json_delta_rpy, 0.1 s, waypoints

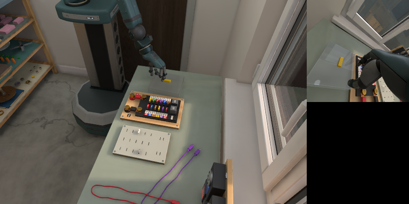R 342 501 802, 3 -2 -100, 47 89 0, 33, tips 15 13 124, 15 80 125, 6 43 74. Base. Camera 1184 658 1533, -67 -14 -73, -20 98 -1

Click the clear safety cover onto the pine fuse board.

{"arm": {"position": {"x": -22.2, "y": 30.8, "z": 0.1}, "rotation": {"roll": -3.8, "pitch": -7.4, "yaw": 15.3}, "thumb": {"thumb_x": 0.1, "thumb_y": 0.5, "thumb_z": 0.0}, "index": {"index_x": 0.0, "index_y": -0.4, "index_z": 0.0}, "middle": {"middle_x": 0.0, "middle_y": 0.4, "middle_z": -0.3}}}
